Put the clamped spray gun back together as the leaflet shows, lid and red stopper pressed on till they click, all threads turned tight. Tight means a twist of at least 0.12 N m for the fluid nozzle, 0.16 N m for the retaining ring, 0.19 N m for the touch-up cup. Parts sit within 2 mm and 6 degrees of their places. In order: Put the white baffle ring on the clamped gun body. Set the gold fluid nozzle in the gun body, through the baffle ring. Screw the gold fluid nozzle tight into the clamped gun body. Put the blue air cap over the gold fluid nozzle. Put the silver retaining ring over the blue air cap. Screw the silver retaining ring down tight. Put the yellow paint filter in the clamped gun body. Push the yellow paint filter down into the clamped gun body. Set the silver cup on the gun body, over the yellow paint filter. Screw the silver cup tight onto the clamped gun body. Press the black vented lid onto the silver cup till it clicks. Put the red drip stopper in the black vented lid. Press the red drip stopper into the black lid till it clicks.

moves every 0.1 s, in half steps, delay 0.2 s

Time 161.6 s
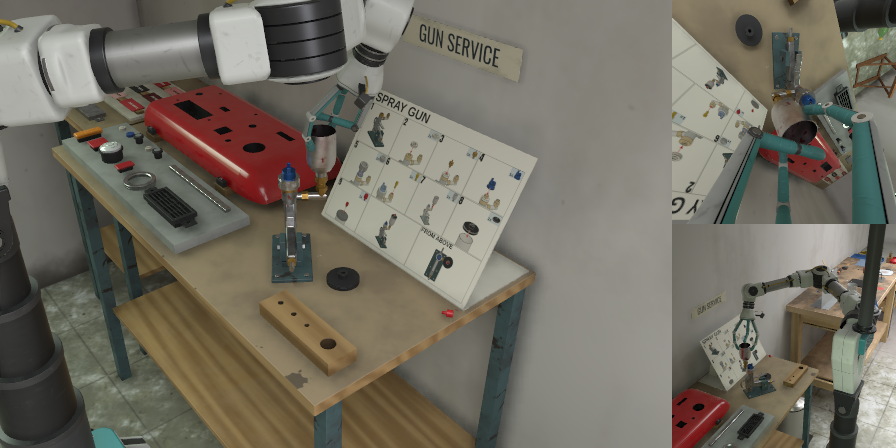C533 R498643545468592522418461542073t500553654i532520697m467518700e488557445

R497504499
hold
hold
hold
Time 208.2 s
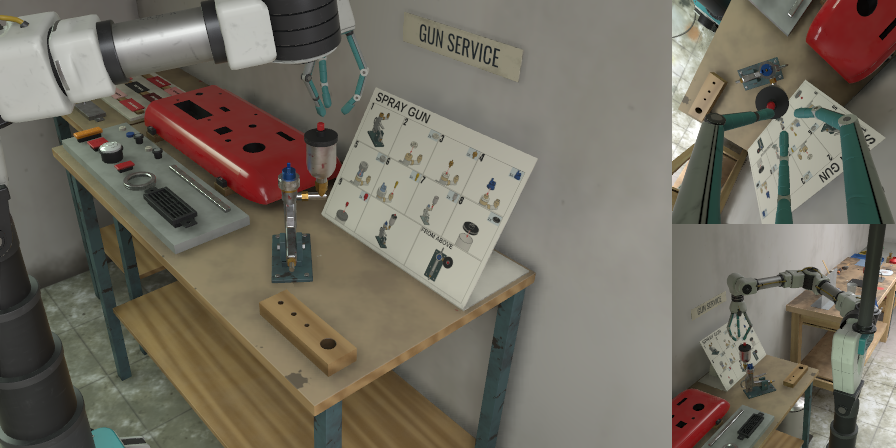C533 R498626552500600500568500573036t500476699i521512700m479512700e487557461

R495518498
R496520500
R496520500
R496522500
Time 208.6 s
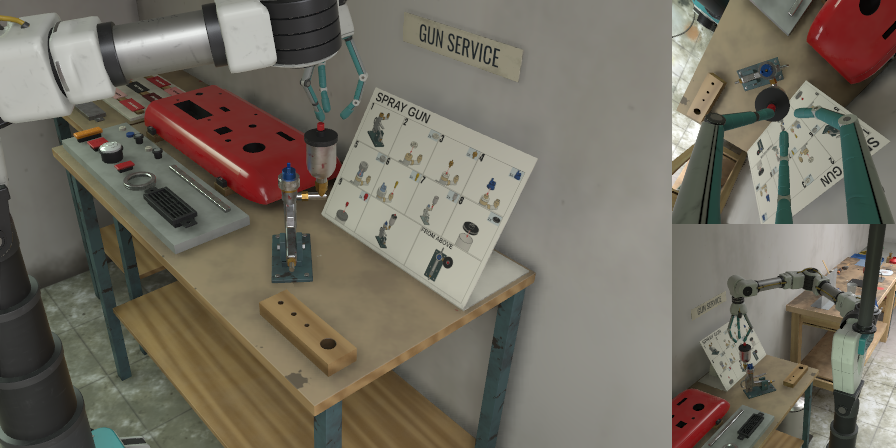C533 R498629552500600500568500573036t500476699i521512700m479512700e487558461

R496526502t500499501
R497526504t500498502
R499522503t500496503
R497512504
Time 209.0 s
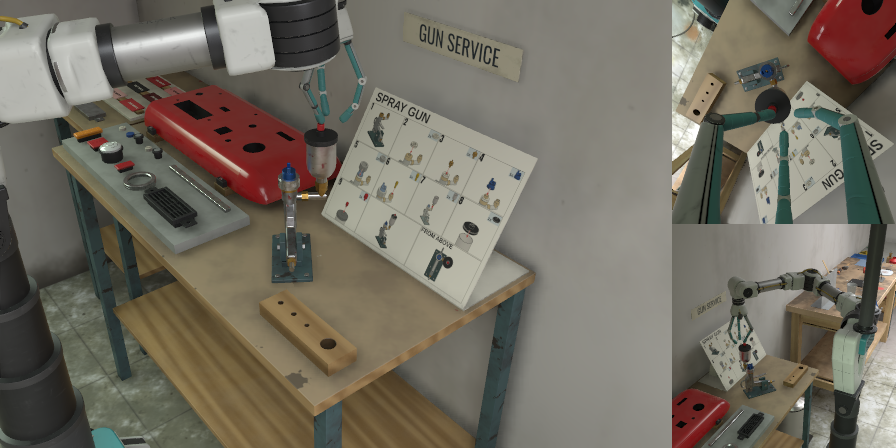C533 R498630552500600500568500573034t500478698i521512700m479512700e487559461

R497500504t500495503
R496488502
R496480502e500488491
R495480498t500496501e500486491
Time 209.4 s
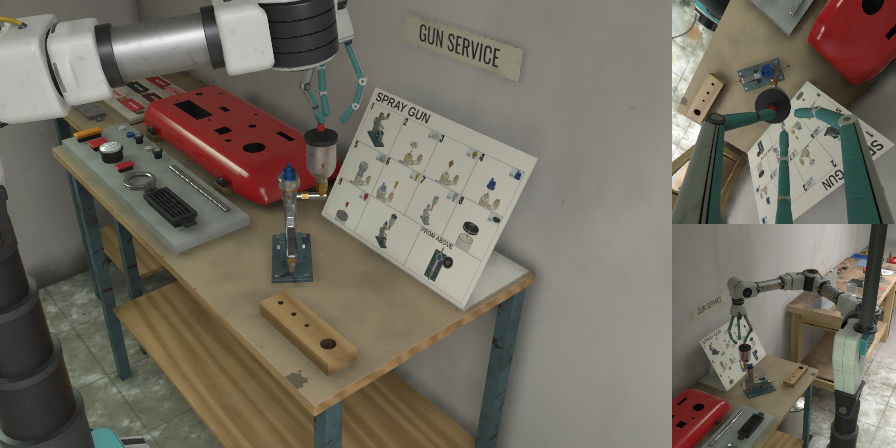C533 R498630552500600499568501573035t500477699i521512700m479512700e487559462

Rt500500499
Rt500502499
hold
hold
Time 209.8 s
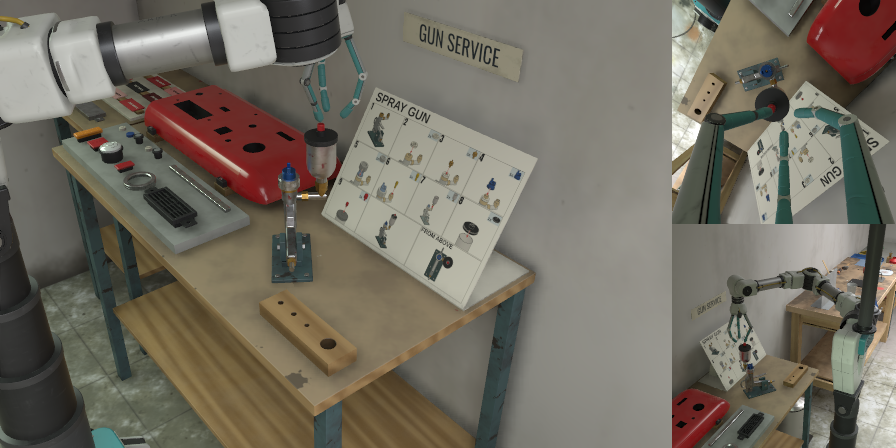C533 R498628552500600500568500573038t500473701i521512700m479512700e487557461

R496468500
R489438497t500495500i505503500m495503500
R471406489t500489500i510506500m490506500
R446398477t500487500i512507500m489506500
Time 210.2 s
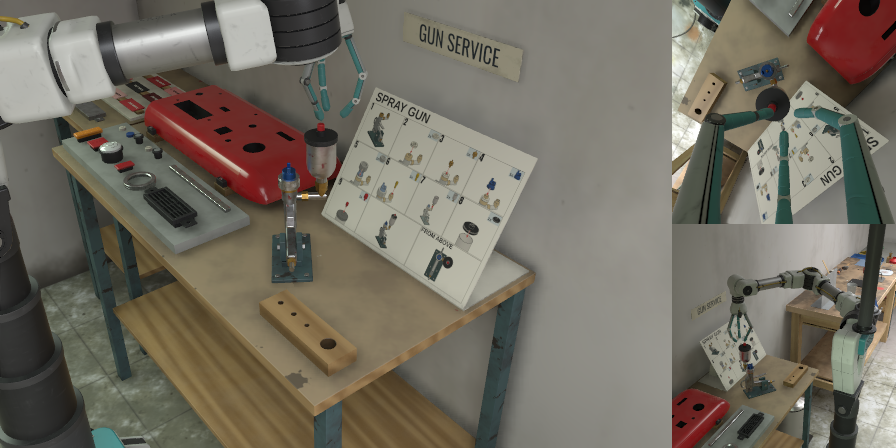C533 R498627552500600500568500573037t500475700i521512700m479512700e487557461

R420412462e496456463
R403436453e498466455
R407462456e499476457
R422480463e500488468
